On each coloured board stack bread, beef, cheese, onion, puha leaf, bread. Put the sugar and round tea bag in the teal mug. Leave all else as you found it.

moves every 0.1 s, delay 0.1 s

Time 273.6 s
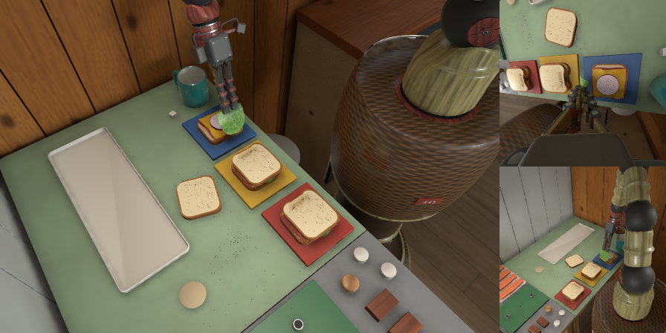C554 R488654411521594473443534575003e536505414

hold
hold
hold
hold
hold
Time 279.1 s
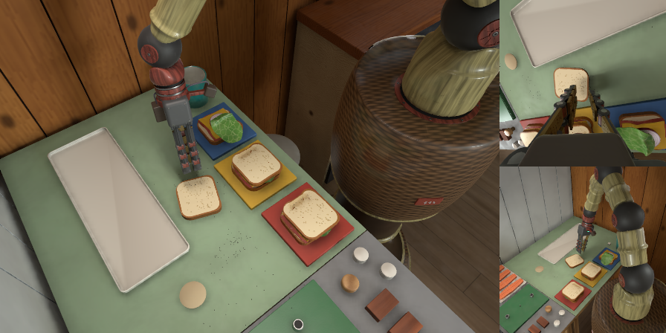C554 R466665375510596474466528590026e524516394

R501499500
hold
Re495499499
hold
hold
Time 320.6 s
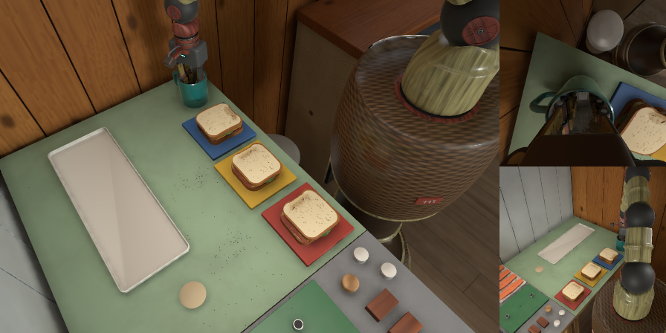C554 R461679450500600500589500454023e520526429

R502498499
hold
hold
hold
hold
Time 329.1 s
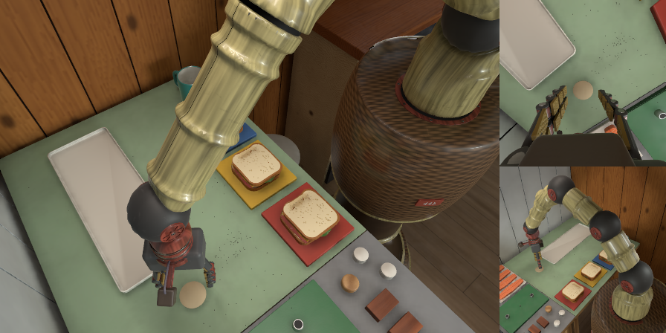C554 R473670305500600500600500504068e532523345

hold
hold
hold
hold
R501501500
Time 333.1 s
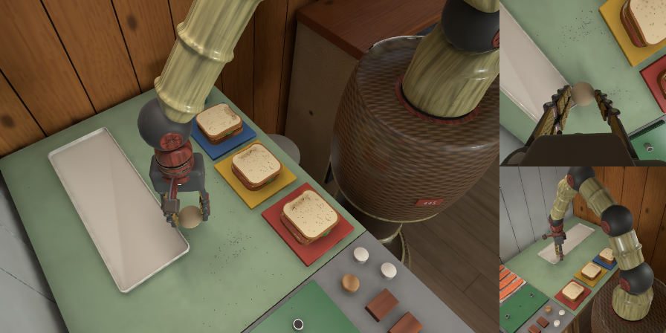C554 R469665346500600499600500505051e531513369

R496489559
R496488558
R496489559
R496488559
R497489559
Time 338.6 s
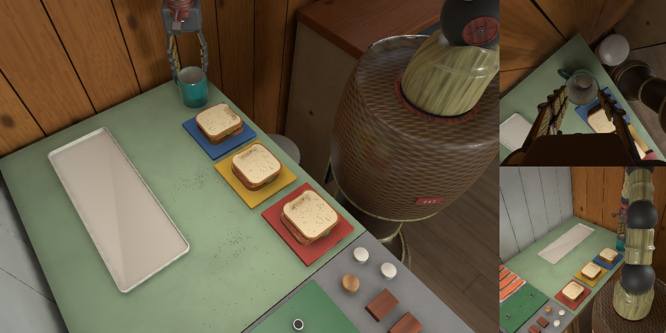C554 R461651449500600500600500505064e533509424

R514462480
R517461475
R517461476500500500500
R515467479
R512474483
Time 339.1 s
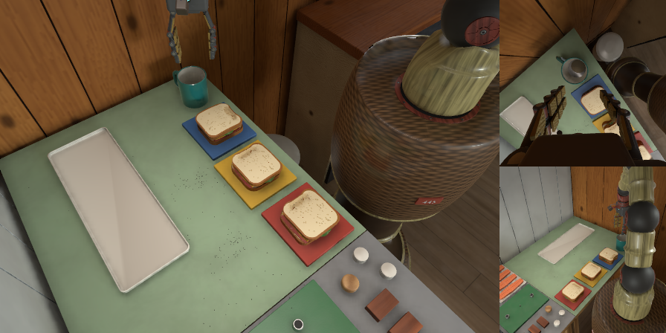C554 R468633439499600500600501505074e545496416

R508483489
R504489493
R503494497
R502497498
R502498499
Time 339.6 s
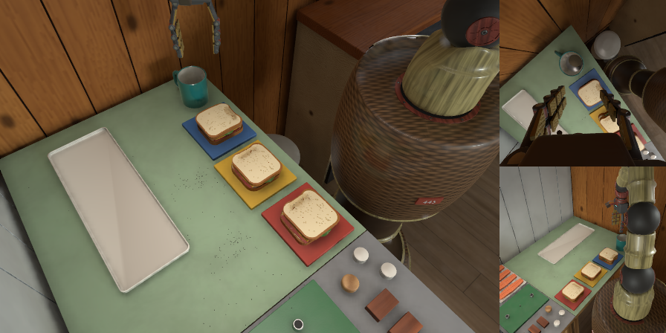C554 R470628436500600500600500505074e549493413

hold
hold
hold
hold
hold
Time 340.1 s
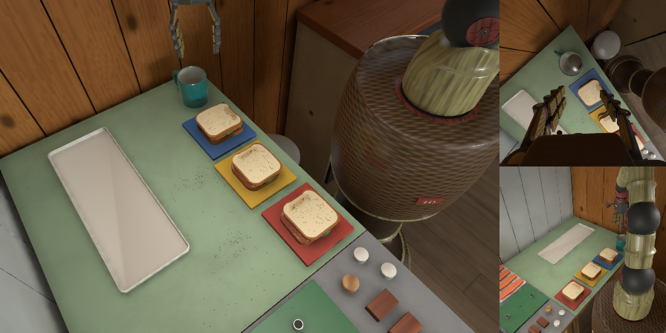C554 R470628436500600500600500505074e549493413

hold
hold
hold
R501498499
hold
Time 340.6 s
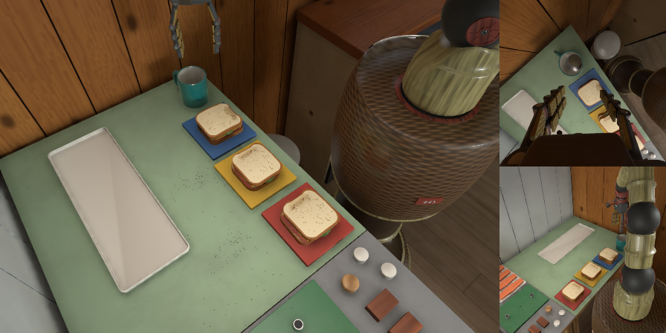C554 R470628436500600500600500505074e549493413

hold
hold
hold
hold
hold
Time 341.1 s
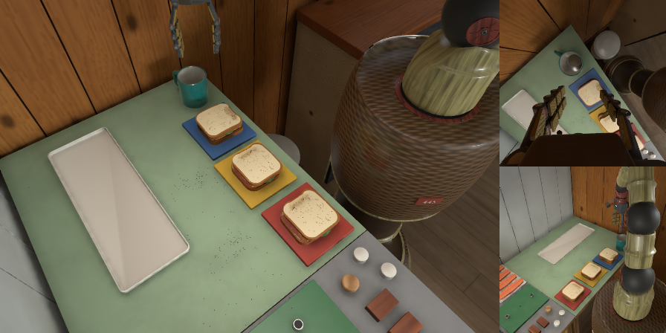C554 R470628436500600500600500505074e549493413

hold
hold
hold
hold
hold
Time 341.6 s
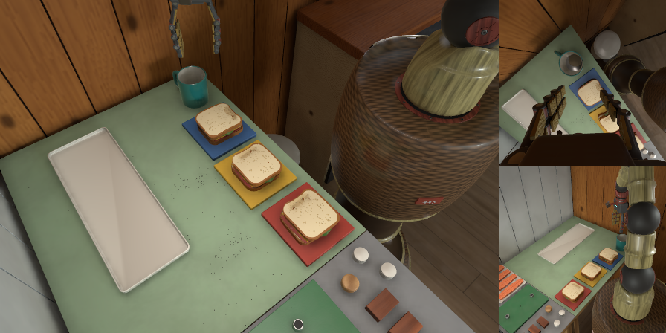C554 R470628436500600500600500505074e549493413

hold
hold
hold
hold
hold
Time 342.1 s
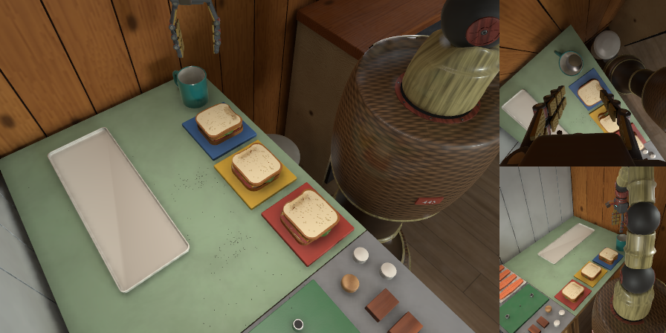C554 R470628436500600500600500505074e549493413

done
